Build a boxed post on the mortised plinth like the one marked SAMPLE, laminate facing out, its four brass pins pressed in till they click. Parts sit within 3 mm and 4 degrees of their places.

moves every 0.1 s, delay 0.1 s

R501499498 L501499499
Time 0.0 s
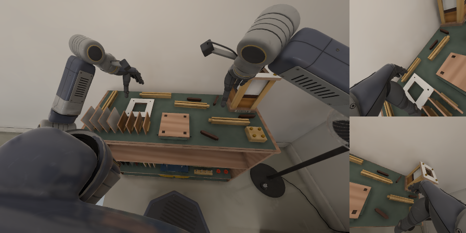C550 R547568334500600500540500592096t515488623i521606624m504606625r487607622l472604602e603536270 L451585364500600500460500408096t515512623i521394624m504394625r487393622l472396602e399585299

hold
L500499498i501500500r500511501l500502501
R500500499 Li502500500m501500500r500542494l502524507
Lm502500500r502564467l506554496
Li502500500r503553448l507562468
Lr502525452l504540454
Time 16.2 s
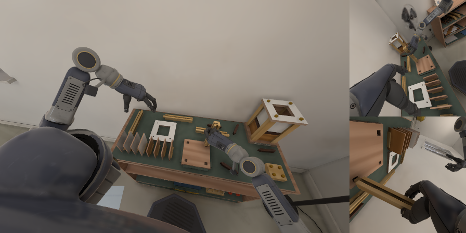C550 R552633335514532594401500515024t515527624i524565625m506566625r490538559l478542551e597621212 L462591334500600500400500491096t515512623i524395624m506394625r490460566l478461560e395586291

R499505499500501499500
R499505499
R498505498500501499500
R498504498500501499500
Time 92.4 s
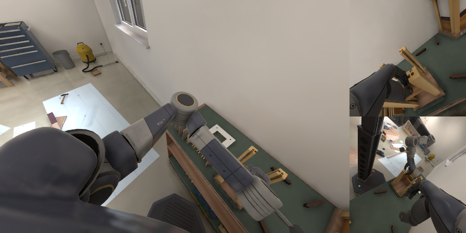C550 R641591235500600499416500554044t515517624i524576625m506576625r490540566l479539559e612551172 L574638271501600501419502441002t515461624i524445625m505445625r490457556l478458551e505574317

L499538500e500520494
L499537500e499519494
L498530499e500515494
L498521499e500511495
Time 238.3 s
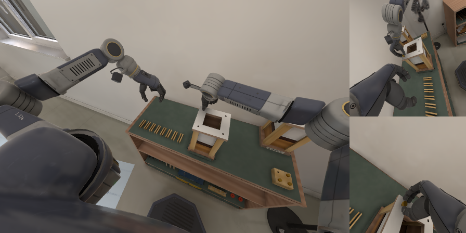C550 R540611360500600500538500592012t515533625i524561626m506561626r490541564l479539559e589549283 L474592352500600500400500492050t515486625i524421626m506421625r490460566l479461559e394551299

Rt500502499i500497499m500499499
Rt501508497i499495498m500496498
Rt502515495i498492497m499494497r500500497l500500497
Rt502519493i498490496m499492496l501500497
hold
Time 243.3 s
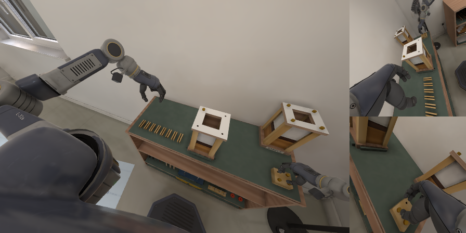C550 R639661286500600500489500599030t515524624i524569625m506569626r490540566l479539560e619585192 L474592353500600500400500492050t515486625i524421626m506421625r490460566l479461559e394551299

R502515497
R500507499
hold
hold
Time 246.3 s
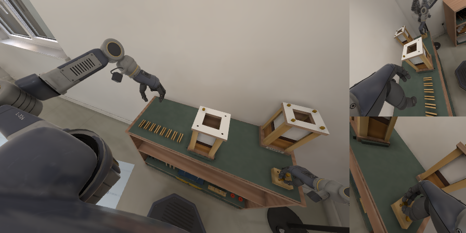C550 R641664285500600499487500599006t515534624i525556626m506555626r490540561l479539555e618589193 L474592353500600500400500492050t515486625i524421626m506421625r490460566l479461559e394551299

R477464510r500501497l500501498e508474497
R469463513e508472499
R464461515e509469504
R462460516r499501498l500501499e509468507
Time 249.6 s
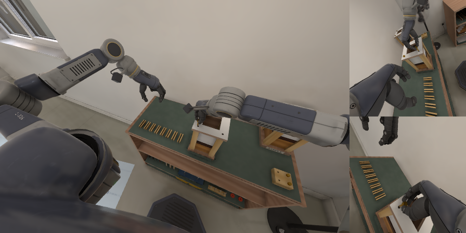C550 R528605332500600500487500599006t516534624i525556626m506555626r490543556l478542551e604548273 L474592352500600500400500492050t515486625i524421626m506421625r490460566l479461559e395550299

hold
hold
hold
R501503499
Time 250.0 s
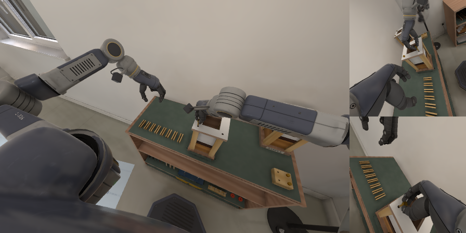C550 R529605332500600500487500599006t516534624i525556626m506555626r490543556l478542551e604548273 L474592352500600500400500492050t515486625i524421626m506421625r490460566l479461559e394550299

R501506499
R501508499
R501508498e499502501
R500509498e499501501
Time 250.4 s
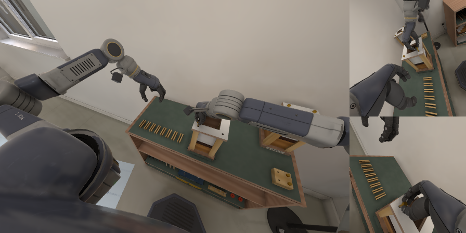C550 R529608333500600499487501599006t516534624i525556626m506555626r490543556l478542551e604550273 L474592352500600500400500492050t515486625i524421626m506421625r490460566l479461559e394550299

R500510498
R500510498
R501511498
R501510499
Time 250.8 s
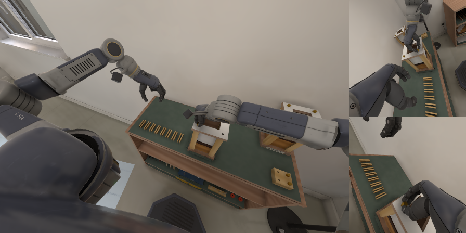C550 R529612333500600500487500599006t516534624i525556626m506555625r490543556l478542551e604551273 L474592352500600500400500492050t515486625i524421626m506421625r490460566l479461559e394550299

R501510498
hold
hold
R501506498t501515495i497492497m499493497
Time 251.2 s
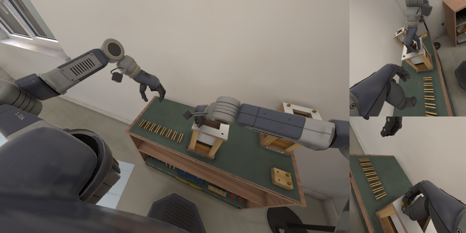C550 R529612333499600501487499599006t516534624i525556626m506555625r490543556l478542551e604552274 L474592353500600500400500492050t515486625i524421626m506421625r490460566l479461559e395551300

R501504498t500505499i499497499m500498499
R501502498t500499500i500501500m500501500
R501500497t500498500i501502500m501502500
R501497496t500497500i500504500m500503500
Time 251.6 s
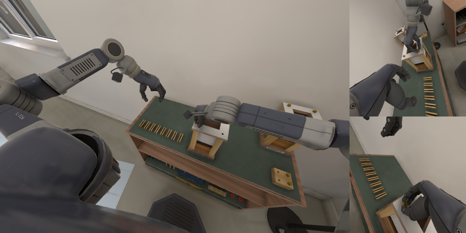C550 R529612333500600500487500599009t516532625i525556626m506556625r490543556l478542551e604552273 L474592353500600500400500492050t515486625i524421626m506421625r490460566l479461559e395550299

R500495495t500496500i500504500m500504500
R500495496i499506500m500507500r500498504l500498504
Rt499500500i499504500l500499503
R500499499500500499500m500503500r500498507l501498506
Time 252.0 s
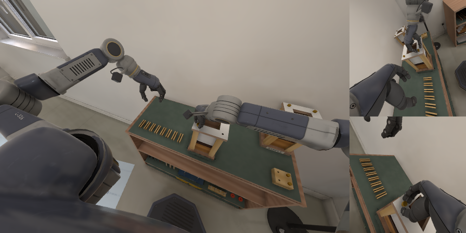C550 R529611332500600500487500599018t516528625i525562626m506562625r490542558l478541552e604551273 L474592352500600500400500492050t515486625i524421626m506421625r490460566l479461559e394550299

hold
Rt500501500l500500503
Rt500506500i500495500m500496501r500499504l500499503
R501499498t500506500i500494500
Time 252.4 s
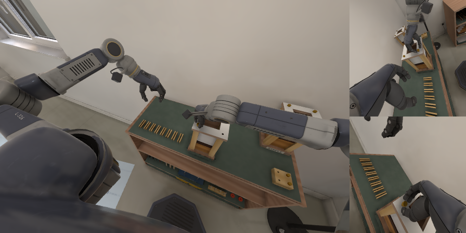C550 R529611332501600499487501599018t515530625i524563626m506563625r490541563l478540557e604551273 L474592352500600500400500492050t515486625i524421626m506421625r490460566l479461559e395550299

Rt500506500i500494500m500495500
Rt500506499i499493499m500494499
Rt500501499i499499499m500494499
Rt500505499i499496499m500498499
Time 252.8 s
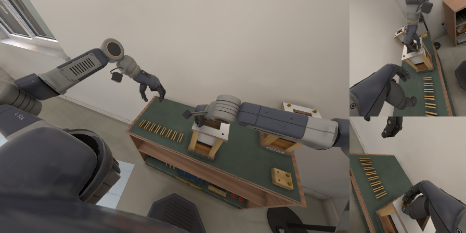C550 R529611332501600499487501599009t515534625i524558626m506557626r490540566l478539559e604551273 L474592352500600500400500492050t515486625i524421626m506421625r490460566l479461559e394550299

Rt501512496i499494498m500497498r500501498l501501499
Rt501516495i499493498m499496497r500500497l501501497
Rt501514495
R500502498t501508497i499494498m500496498r500500497
R501506498t501505499i499495499r500500497l500500498
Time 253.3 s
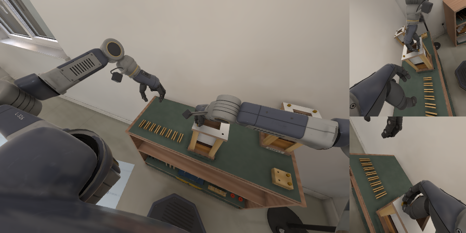C550 R529611332500600500487500599003t515539623i524557626m506558625r490540564l479539557e604551273 L474592352500600500400500492050t515486625i524421626m506421625r490460566l479461559e394550299

R501510498
R501513498t501505499i499496499m500496499r500501498l500501498
R501515498t501506498r500501498e500505501
R501513499t501507498i498495498m500495498l500501499e498503502
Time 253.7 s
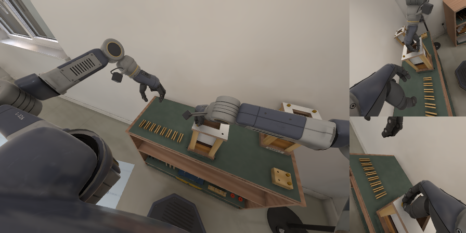C550 R529612333500600500487500599000t515542623i524555626m506557625r490540561l479540555e604552274 L474592353500600500400500492050t515486625i524421626m506421625r490460566l479461559e395551300

Rt501508497r500501498l500501499
Rt501509497i498494497m500494497
hold
Rt501511496i499493497m499493497r499501498l500500499
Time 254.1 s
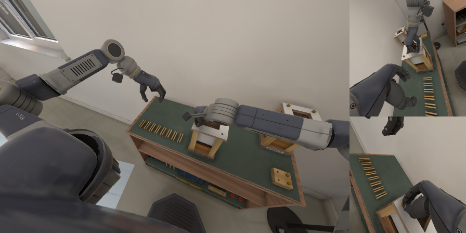C550 R528614333500600500487500599000t515542623i523554625m506557625r490542559l478541553e604552275 L474592353500600500400500492050t515486625i524421626m506421625r490460566l479461559e395551300

Ri499494498
R501507497t501504498i499499499m500497498r500500501l501499500
R502505497t501492501i501509501m500506500r500498503l500499502
R502502498t500483502i501515501m501511500r500499505l500499503
R501499498t500481502i501516501m500512500r500499504l500499506
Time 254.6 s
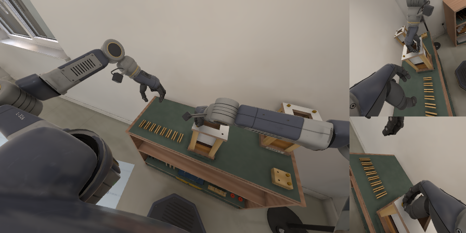C550 R529613332500600500487500599006t515540622i524560625m506562625r490541560l478540554e604552274 L474592353500600500400500492050t515486625i524421626m506421625r490460566l479461559e395551299

R500493498t500480502
R502487496501501500500t500486501i499504500m500503500r500500502l501499504
R514483493501502500500t500497500r500500502
R527483489501503501500t500502500i500499500r500500502e519489478
